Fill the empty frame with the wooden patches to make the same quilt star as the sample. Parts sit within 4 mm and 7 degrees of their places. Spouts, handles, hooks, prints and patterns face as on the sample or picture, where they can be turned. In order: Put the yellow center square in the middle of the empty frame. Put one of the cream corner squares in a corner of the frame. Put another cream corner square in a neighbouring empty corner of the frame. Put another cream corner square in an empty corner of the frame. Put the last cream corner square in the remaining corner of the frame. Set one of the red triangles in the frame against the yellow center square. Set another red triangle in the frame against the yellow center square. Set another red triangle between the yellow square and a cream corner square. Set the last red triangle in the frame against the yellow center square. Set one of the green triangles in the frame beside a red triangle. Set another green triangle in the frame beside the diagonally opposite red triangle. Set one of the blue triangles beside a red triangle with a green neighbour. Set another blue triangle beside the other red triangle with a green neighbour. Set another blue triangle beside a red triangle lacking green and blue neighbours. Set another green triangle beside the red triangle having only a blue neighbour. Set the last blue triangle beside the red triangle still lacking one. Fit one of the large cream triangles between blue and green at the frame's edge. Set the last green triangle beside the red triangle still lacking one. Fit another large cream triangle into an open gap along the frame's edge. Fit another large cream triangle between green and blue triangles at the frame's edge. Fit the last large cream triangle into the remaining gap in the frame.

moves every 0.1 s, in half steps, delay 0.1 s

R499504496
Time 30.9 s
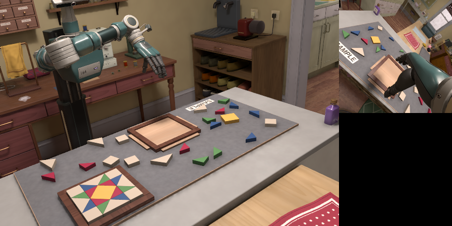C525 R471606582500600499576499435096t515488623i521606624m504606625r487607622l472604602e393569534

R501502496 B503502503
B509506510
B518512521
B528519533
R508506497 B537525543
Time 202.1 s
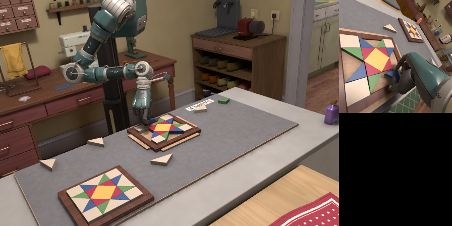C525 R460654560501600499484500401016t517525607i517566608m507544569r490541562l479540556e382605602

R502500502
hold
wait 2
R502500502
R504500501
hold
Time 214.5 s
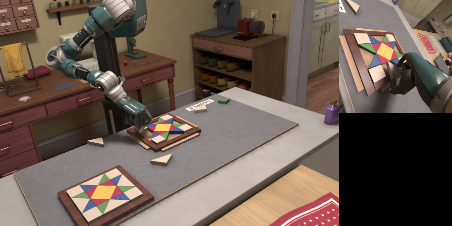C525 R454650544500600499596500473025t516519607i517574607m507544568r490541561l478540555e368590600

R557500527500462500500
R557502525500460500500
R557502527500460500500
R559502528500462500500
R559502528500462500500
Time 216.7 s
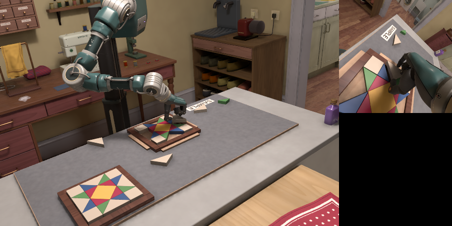C525 R491654562500600500580500560025t516519607i517574607m507544568r490541561l478540555e394598563

hold
R500504502
R498508502
R498510502
R500508502
R498506500
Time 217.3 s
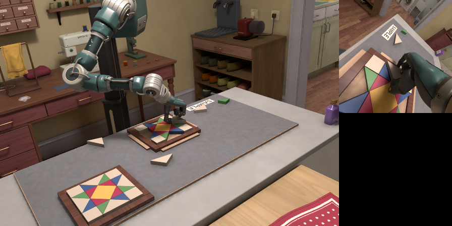C525 R490656562500600500580500561025t516519607i517574607m507544568r490541561l478540555e394599563

R496504499
R496502499
hold
R500502502
R500504502
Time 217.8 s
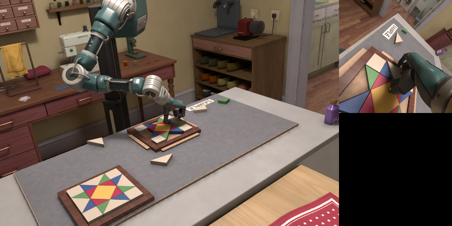C525 R489657562500600500580500561025t516519607i517574607m507544568r490541561l478540555e394599563

R500506502
R500506502
R500504502
hold
hold
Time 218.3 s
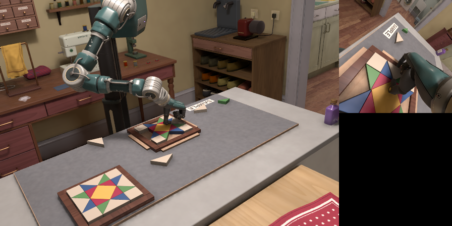C525 R489658561500600500580500561025t516519607i517574607m507544568r490541561l478540555e394599564

Ri500498500
Ri500499500
Rt500499500i500501500
Rt499498500i500502500
Rt499497501i500503500
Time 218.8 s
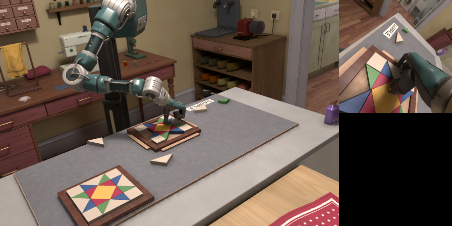C525 R489658561500600500580500561025t516519607i516574608m507544568r490541561l478540555e394599564

Rt500498500m500500502r500500502l500500502
Rm500500504r500499503
Rm500500505r500498503
Ri500501500r500499503l500500502
R500492502
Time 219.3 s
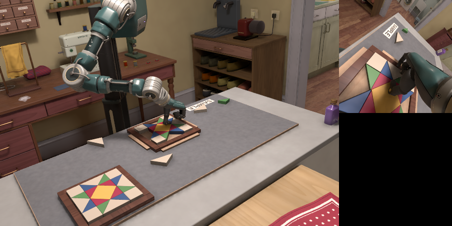C525 R489658561500600500580500561029t516516607i516577608m507543572r490540563l478540557e394599564

R503484504t500502500i500497500m500500501r500500502l501499502
R520480519500492500500i500498500r500500501
R542482536500482500500t500503499i500497499m500500498r500501498l501499499
R562484550500472500500i500499500m499500500r500501500l500499500
R575488562500466500500t500502499i500498499m500500499r500500499
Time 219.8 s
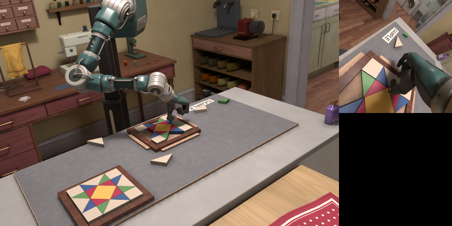C525 R495655566500600500574500567025t516519606i516575607m507544573r490540565l479539559e398599561

R584492569500462500500t500501500i500498500m500500502r500500501l500500501e601532481
R589494574500460500500i500499500m500500501e614536492
R591496576500460500500t500501500i500498500m500500498r500500499l500501498e621534501
R589498576500460498500t500499500i500500501m500500501r500500501l501500500e624528510
R589498576502460498500t500501500i500498500m500500499r500500499l500500499e624524520
